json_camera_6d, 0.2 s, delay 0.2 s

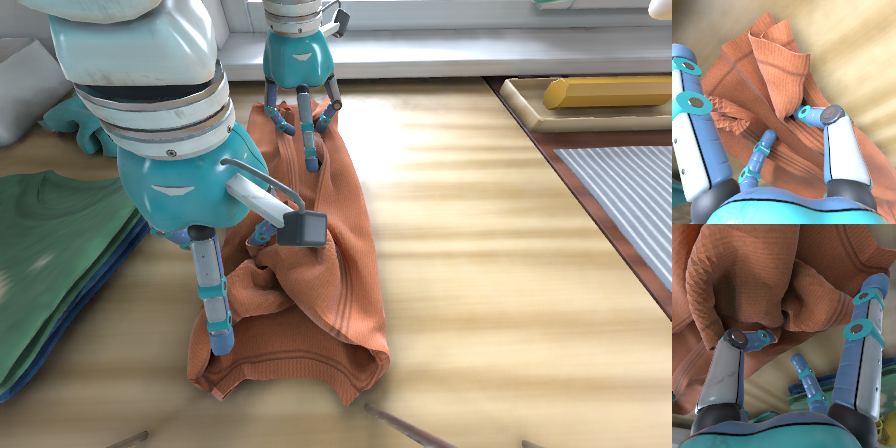R -102 17 235, -13 56 82, -98 8 -20, 30, tips 0 -22 123, 92 0 112, 0 22 123, -93 0 111. L -47 -148 368, -2 53 85, 99 -13 11, 30, tips 0 22 123, 96 0 108, 0 -21 123, -96 0 108. Base. Head 0 56. Camera 239, 0 -56 -83
{"right": {"position": [-0.102, 0.017, 0.235], "rotation": [0.177, 0.825, -0.537, -0.976, 0.077, -0.203], "gripper": 0.030, "thumb": [0.000, -0.022, 0.123], "index": [0.092, 0.000, 0.112], "middle": [0.000, 0.022, 0.123], "ring": [-0.093, 0.000, 0.111]}, "left": {"position": [-0.047, -0.148, 0.368], "rotation": [-0.170, -0.839, 0.517, 0.985, -0.133, 0.107], "gripper": 0.030, "thumb": [0.000, 0.022, 0.123], "index": [0.096, 0.000, 0.108], "middle": [0.000, -0.021, 0.123], "ring": [-0.096, 0.000, 0.108]}, "base": [0.000, 0.000, 0.000], "head": [0.002, 0.979]}

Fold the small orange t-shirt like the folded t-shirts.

{"right": {"position": [-0.102, 0.008, 0.221], "rotation": [0.177, 0.825, -0.537, -0.976, 0.077, -0.203], "gripper": 0.030, "thumb": [0.000, -0.022, 0.123], "index": [0.096, 0.000, 0.108], "middle": [0.000, 0.022, 0.123], "ring": [-0.096, 0.000, 0.108]}, "left": {"position": [-0.048, -0.155, 0.359], "rotation": [-0.170, -0.839, 0.518, 0.985, -0.132, 0.108], "gripper": 0.030, "thumb": [0.000, 0.021, 0.123], "index": [0.096, 0.000, 0.109], "middle": [0.000, -0.021, 0.123], "ring": [-0.096, 0.000, 0.108]}, "base": [0.000, 0.000, 0.000], "head": [0.002, 0.978]}
